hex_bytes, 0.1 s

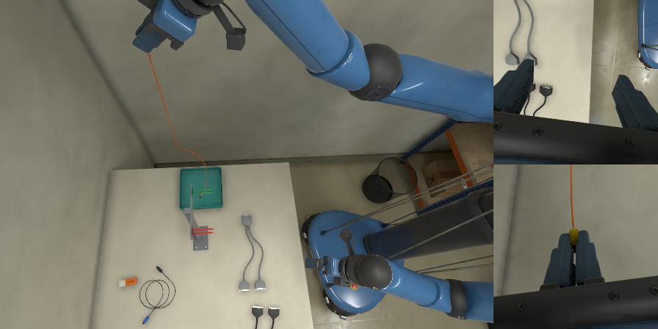R -143 350 375, -64 75 15, -10 10 -99, 9. L 294 900 70, -21 97 13, 97 23 -11, 94. Camera 1117, 6 91 41, 100 -6 0

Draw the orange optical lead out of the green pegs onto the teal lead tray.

7F57FC805800800800FFF800800800800800800000
